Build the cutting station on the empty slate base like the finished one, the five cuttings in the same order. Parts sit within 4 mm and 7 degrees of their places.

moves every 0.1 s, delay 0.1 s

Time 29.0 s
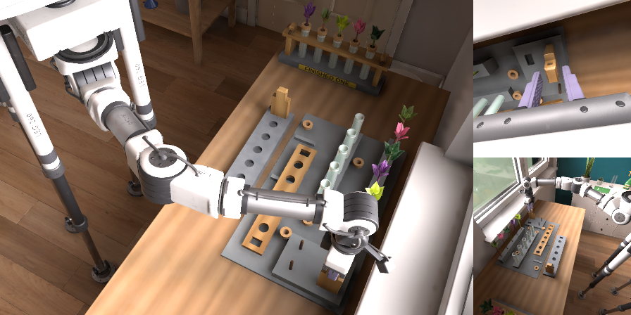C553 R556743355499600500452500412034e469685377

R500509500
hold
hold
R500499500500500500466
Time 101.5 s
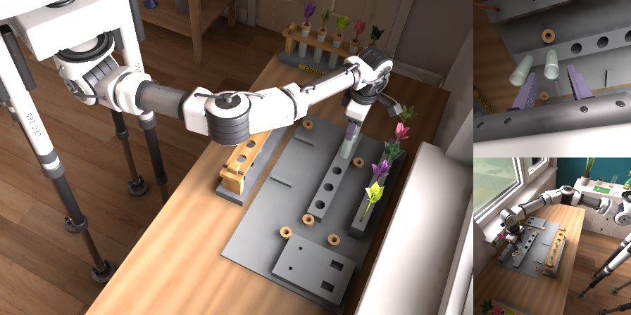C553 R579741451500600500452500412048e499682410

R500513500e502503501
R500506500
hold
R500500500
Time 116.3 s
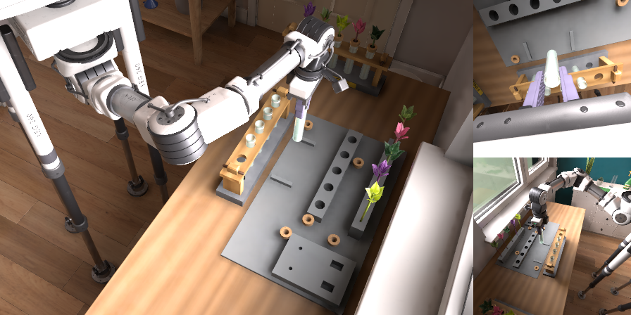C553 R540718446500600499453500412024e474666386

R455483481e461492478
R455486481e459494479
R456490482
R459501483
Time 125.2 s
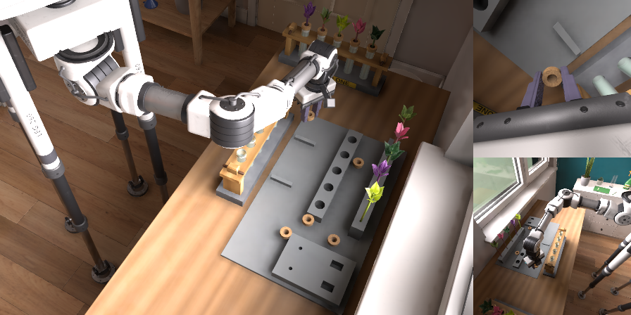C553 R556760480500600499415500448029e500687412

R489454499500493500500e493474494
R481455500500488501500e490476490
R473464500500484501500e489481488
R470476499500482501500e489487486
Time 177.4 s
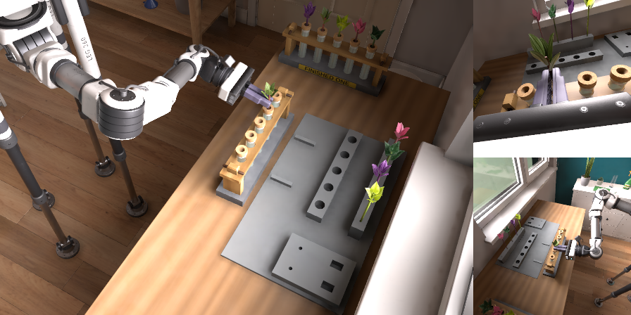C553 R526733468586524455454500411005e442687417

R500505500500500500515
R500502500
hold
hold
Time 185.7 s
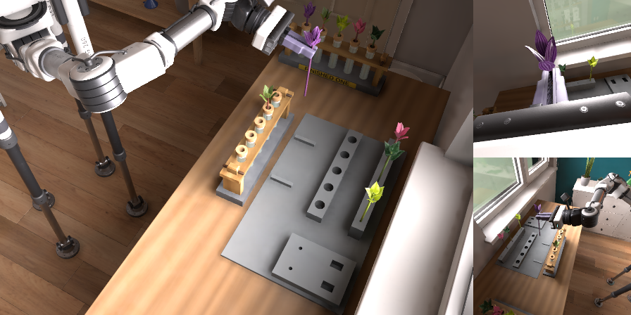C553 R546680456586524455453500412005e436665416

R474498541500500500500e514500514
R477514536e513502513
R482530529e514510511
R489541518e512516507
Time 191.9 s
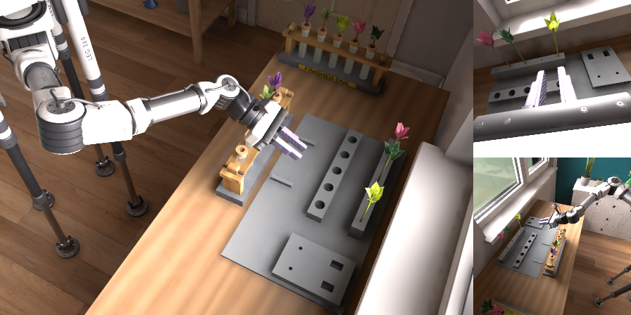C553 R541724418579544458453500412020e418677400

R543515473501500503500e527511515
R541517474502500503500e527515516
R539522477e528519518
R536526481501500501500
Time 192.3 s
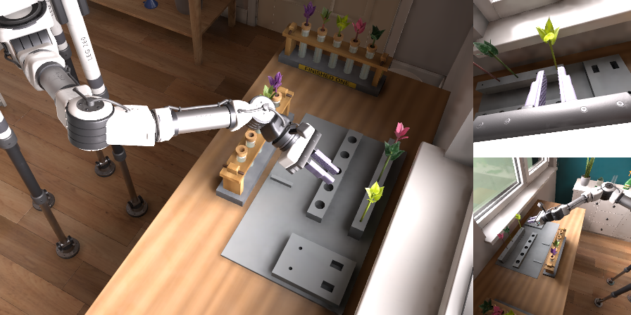C553 R559730405576549458452500412020e430682406

R529521486500500501500
R520513491
R511506496
hold
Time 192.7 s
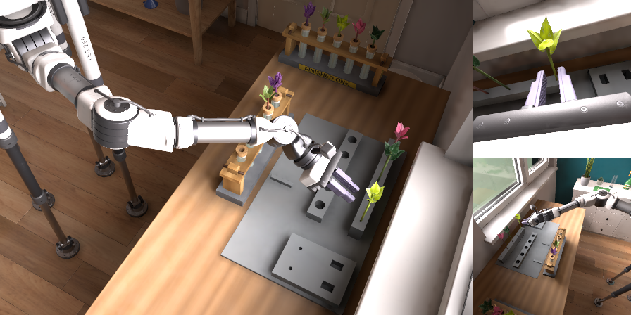C553 R572738398576550459452500412020e439690413

hold
R500501501
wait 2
R504500498497500495500
R509500495494500489500
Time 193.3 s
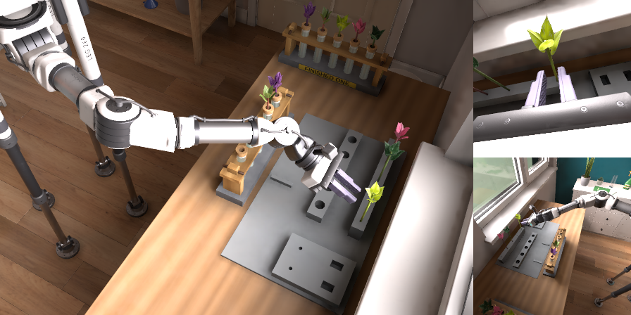C553 R573739398576550458452500412020e440691414

R513501494493500486500
R514500494493500485500
R514500493494500489500e507520509
R513500493496500494500e508510511
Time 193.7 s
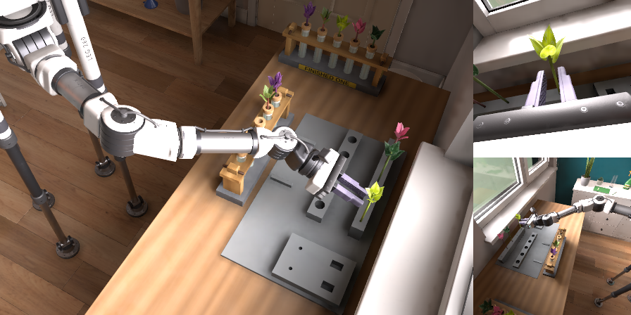C553 R578739396583531454452500412020e441700415

R508500496498500497500
hold
hold
R499499500500500500487
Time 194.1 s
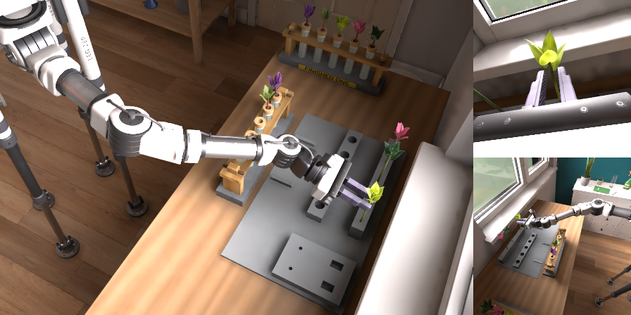C553 R581739394585525453452499412020e444703418

hold
R500500500
hold
hold
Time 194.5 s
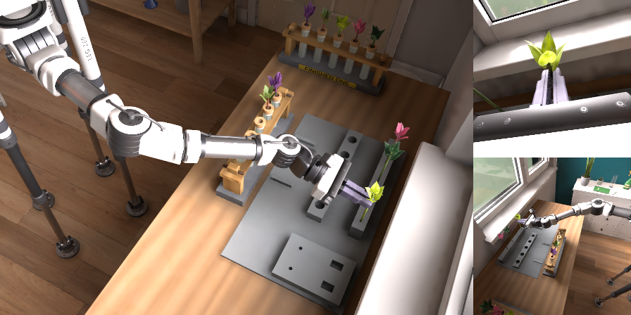C553 R581739394585524453452499412005e444703418

hold
R500491500
R500481500
R500472500
R500470500e499479497
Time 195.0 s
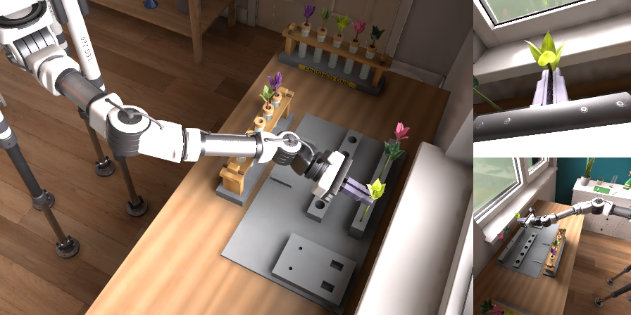C553 R581735394585524453452499412005e443701418

R500473499
R500480500
R500489500
hold
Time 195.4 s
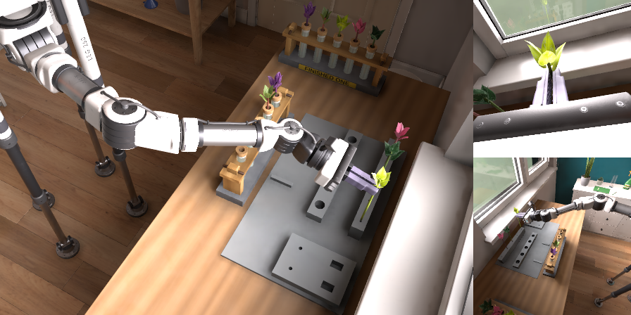C553 R581724393585525453452499412005e443694416

hold
R492495505
R481489511
R470483518e477483479
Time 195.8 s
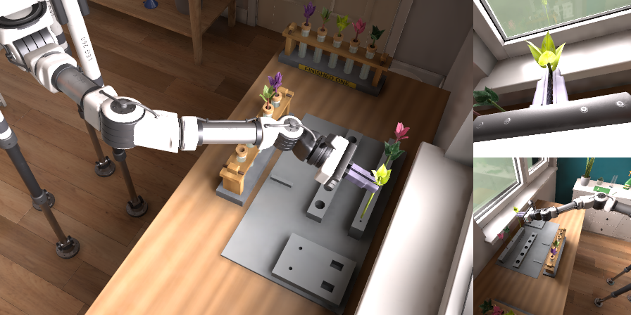C553 R580722394585525453452499412005e441693415

R462480525e471479477
R459480530500499500500e471479479
R459481532e475480484
R460483535e480482489
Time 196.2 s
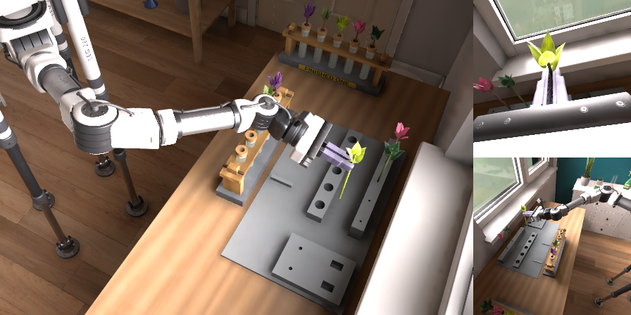C553 R565714405585524454453500412005e430685406

R461485538e483484492
R463486539e487485495
R464487540e490486497
R464489542e495487500
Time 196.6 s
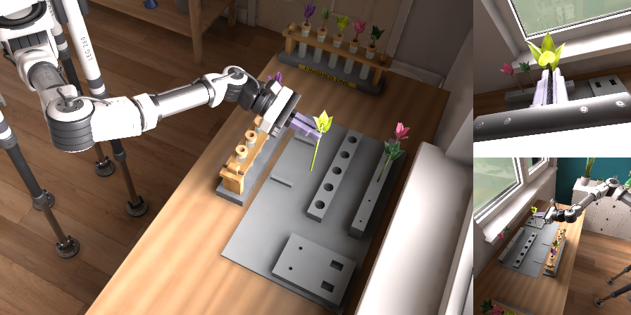C553 R548707421586524454453500412005e422678402

R465489542500499500500e498489502
R466489541e500489503
R467490540e503489505
R469491538e506491506
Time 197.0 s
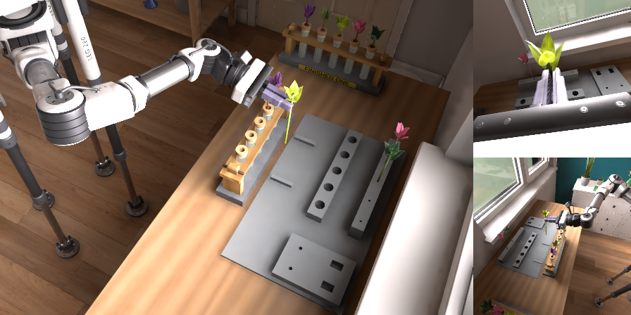C553 R533702439586524455454500411005e420672402

R472493534e508491508
R479497527e509494507
R486502518e507498504
R493502508
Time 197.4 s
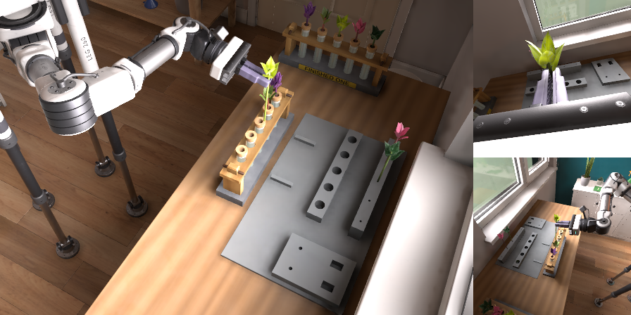C553 R521699453586524455454500411005e423669405

hold
hold
hold
R501505501
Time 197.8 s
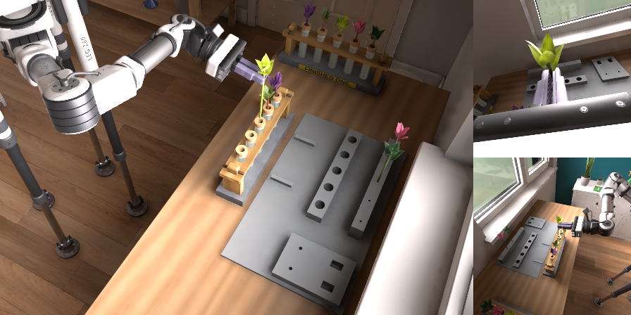C553 R519700455586524455454500411005e424669406

R501510500
R500513500
R500514500
R500515500e502505499
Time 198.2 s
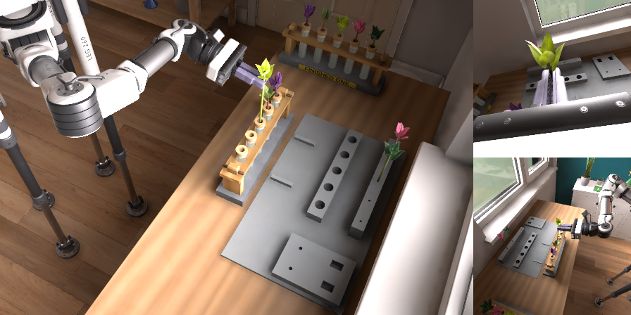C553 R520703456586524455454500411005e425671406

R500518500e503506500
R500525500e505512500
R500533500e507518500
R500538500e509520502
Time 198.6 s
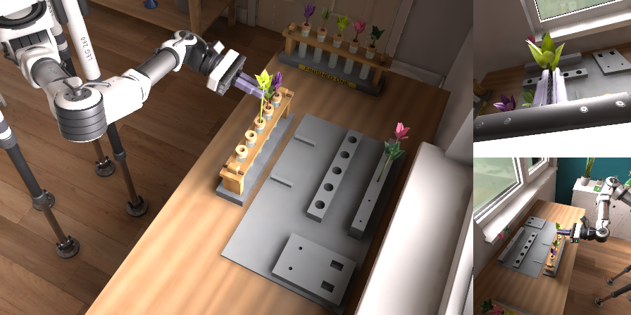C553 R520714455586524455454500411005e427675406

R500539500e507521500
R500532500e506518501
R500524500e504512500
R500517500
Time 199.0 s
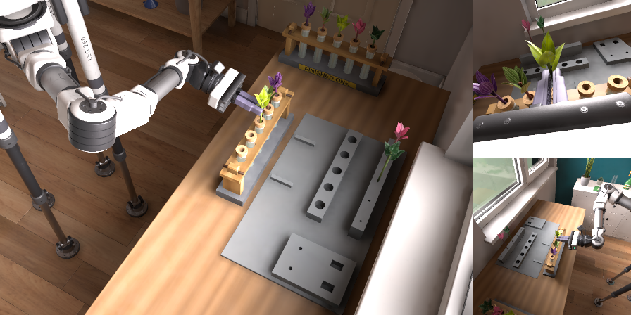C553 R520729456586524455454500411005e430684406

R500512500
hold
R500501500
hold
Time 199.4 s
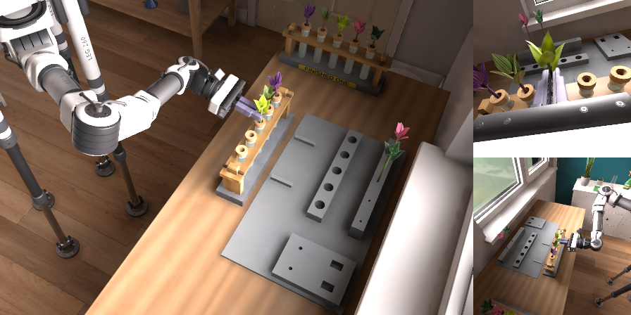C553 R520733456586524455454500411005e431687407

hold
R500504500
R500507500
R500507500
R500505500500500500515
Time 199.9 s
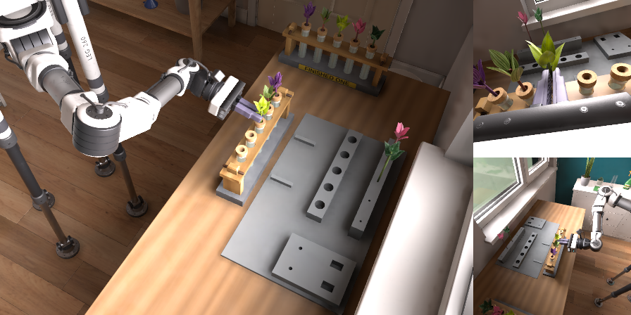C553 R520735456586524455454500411005e431688407

hold
hold
hold
hold
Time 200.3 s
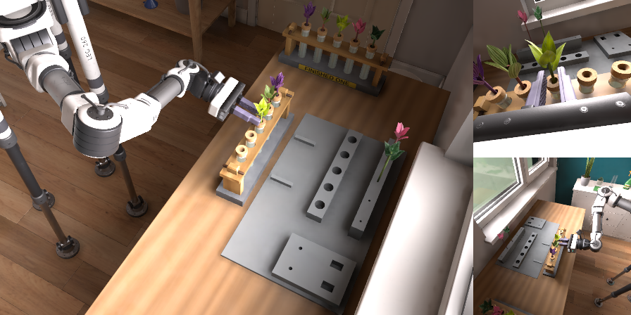C553 R520735456586524455454500411020e431689407

hold
hold
hold
hold
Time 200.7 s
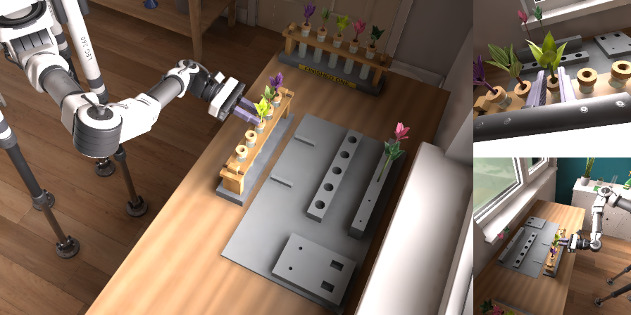C553 R520735456586524455454500411020e431689407

hold
hold
hold
hold
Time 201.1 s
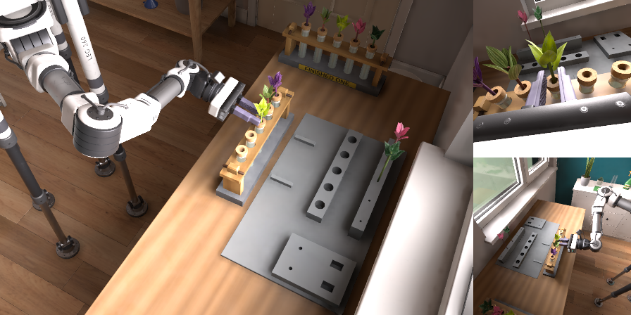C553 R520735456586524455454500411020e431689407

hold
R492499503
R484497508e500497500
R474492513e500494500
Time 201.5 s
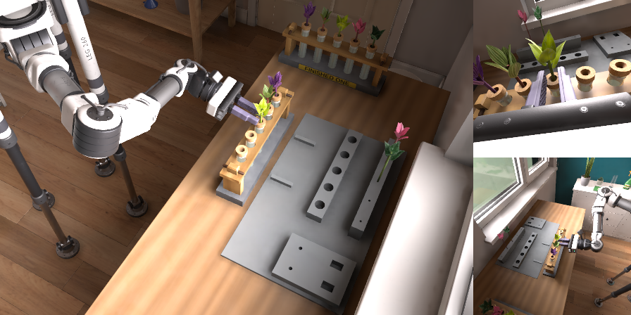C553 R517735457586524455454500411020e431689407

R467487516e500495500
R471475515e499491500
R480463511e497483499
R485457509e496479500
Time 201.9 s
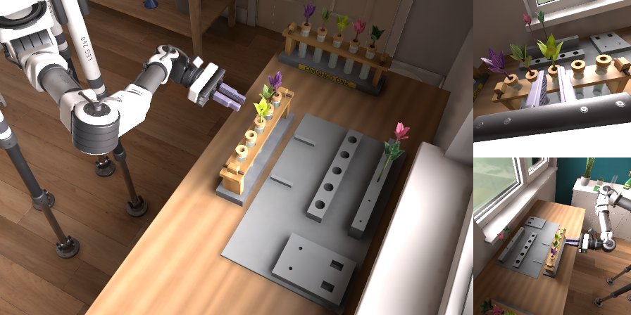C553 R506729462586524456454500411020e431686407

R490457507e495479499
R505468501e495485499
R520480494e496490499
R521491489e494497496
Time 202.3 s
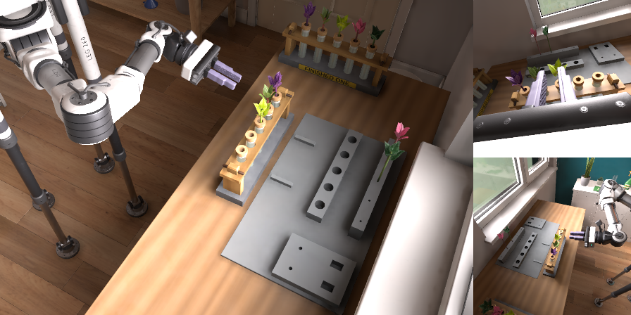C553 R505711465586524455454500411020e429678406

R514497488e492498494
R506499492
hold
R500500500
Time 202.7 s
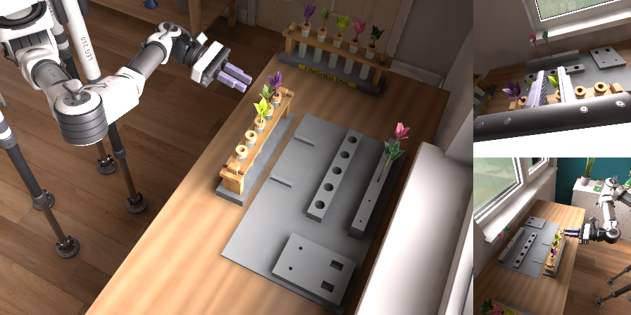C553 R510710461586524455454500411020e427677405

hold
hold
B499504500
B496510500
B493516500
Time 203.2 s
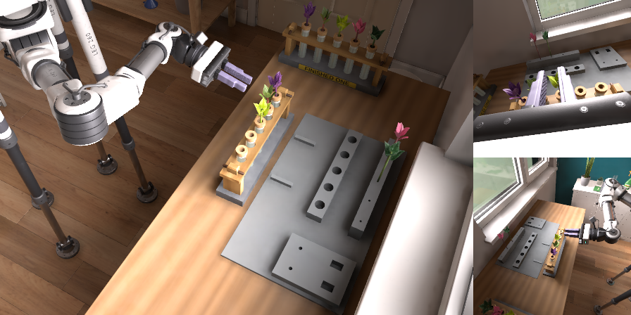C553 R510709461586524455454500411020e427677405

B491522500
B488528500
B486533500
B484536500
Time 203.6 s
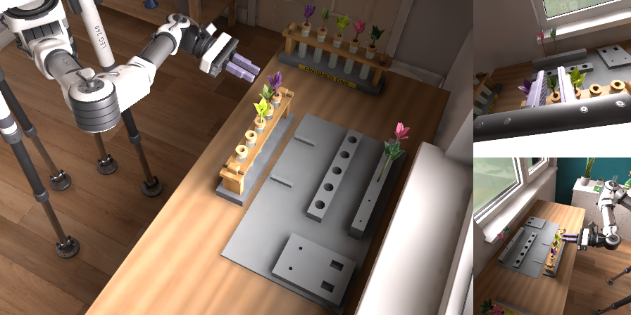C553 R516710471586524455454500411020e432677414

B484538500
B483540500
B483540500
B483539500
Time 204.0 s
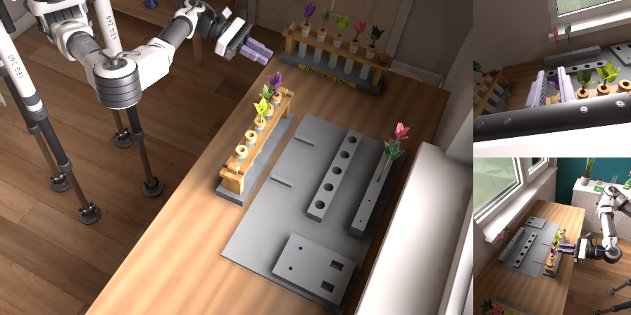C553 R524710485586524455454500411020e441677430

B484537500
B485534500
B487530501
B490525501
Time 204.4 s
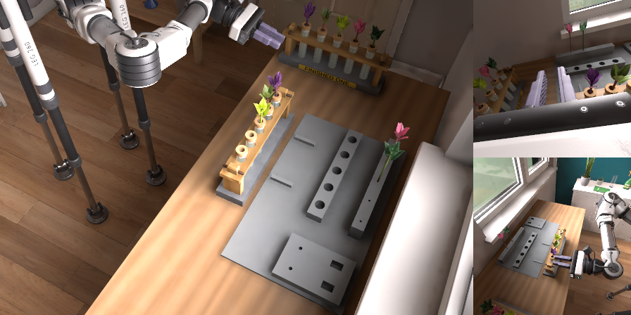C553 R533710501586524455454500411020e449677445

B492519500
B495513500
B497506500
hold
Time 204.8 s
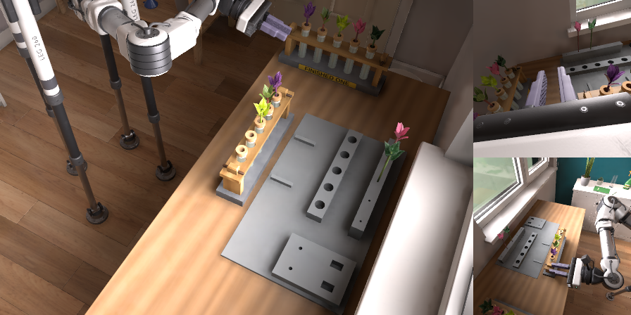C553 R538710510586524455454500411020e454677454

hold
hold
hold
hold
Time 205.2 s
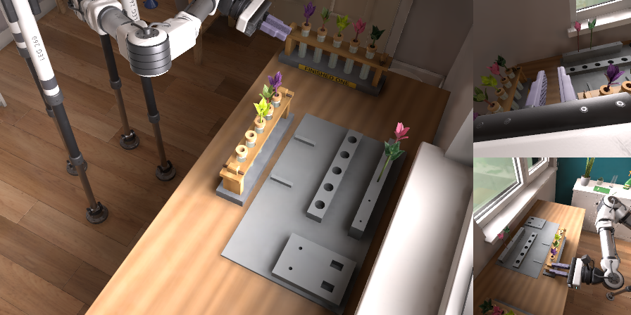C553 R538710510586524455454500411020e454677454

Re500490503
Re500477507
Re499469509
Re499467512
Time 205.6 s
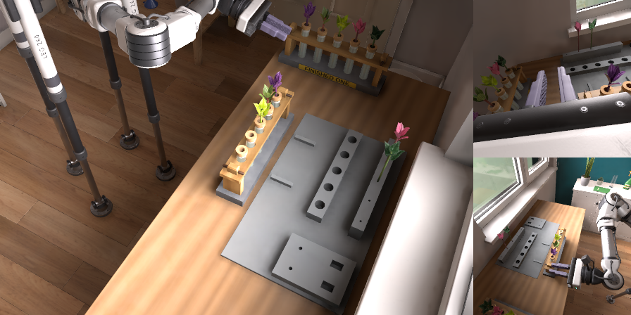C553 R538710510586524455454500411020e454672455

Re499467513
Re499474511
hold
hold
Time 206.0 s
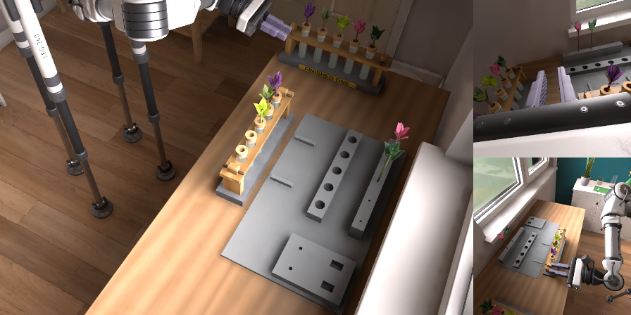C553 R538709510586524455454500411020e454659460

R501500498500500500480
R504499490501500501500e492507492
R509497480501500502500e484517481
R515494466502500504500e474526473
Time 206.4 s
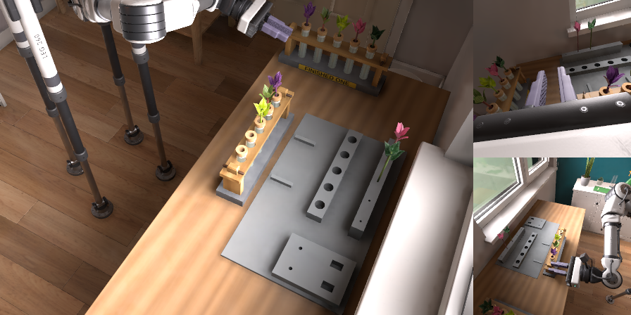C553 R539709507586525455454500411020e453659459

R520493455502500505500
R522492450502500505500
R523491450502500505500
R523492451503500505500e479512487
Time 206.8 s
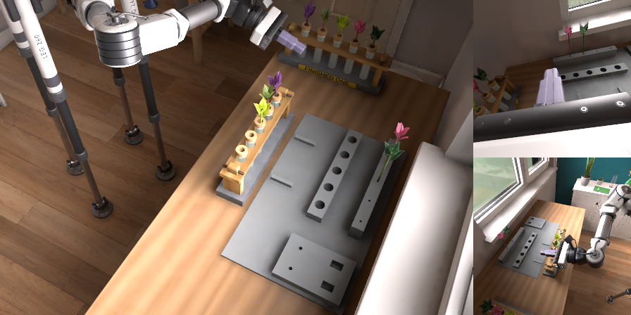C553 R547706487584533456454499411000e440666449

R522492450503501505500
R522493450503501504500
R523493451502500504520e493499498
R524499452502500505500e498498500
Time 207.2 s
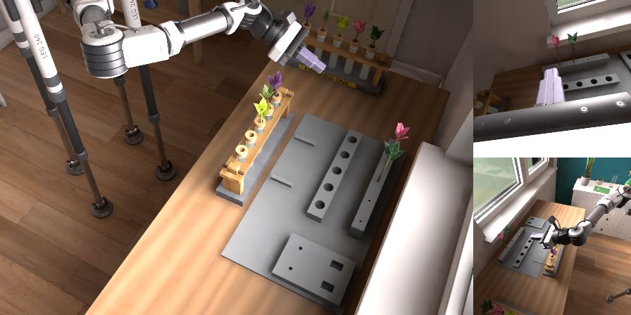C553 R557703465580541457453500412000e433670445

R526506454502500505500e505503501
R527516458502500504500e514511502
R528524463502501503500e518515503
R528531469e521519504
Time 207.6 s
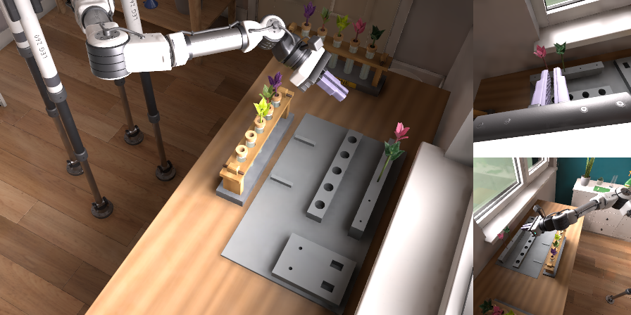C553 R567706448578547458453499412007e435672446

R527536474501500501500
R526540478
R525542481500500501500e524526508
R523544485e524524510
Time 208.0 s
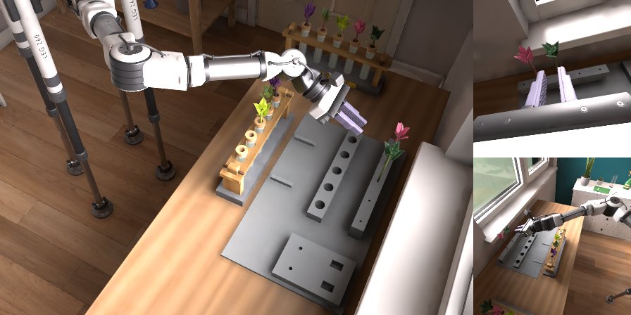C553 R579723434576550459452500412020e444682447

R522541488
R520531491
R516519494
R509507498
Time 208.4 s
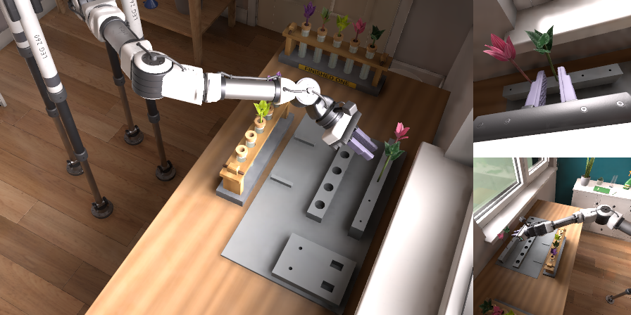C553 R588738428576550459453500412020e454692452

R503502500
hold
hold
R507501497
R514501493
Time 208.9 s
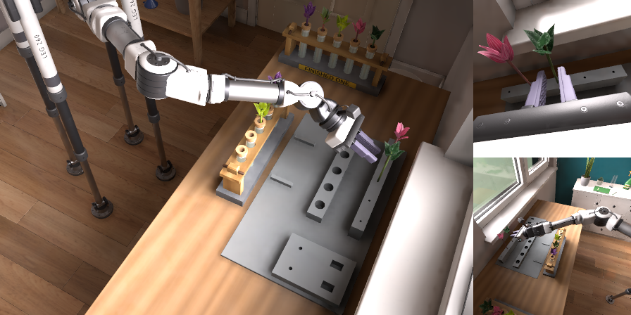C553 R590739428576550459452500412020e456694453

R516500493501500501500
R513500493
R508499496
hold
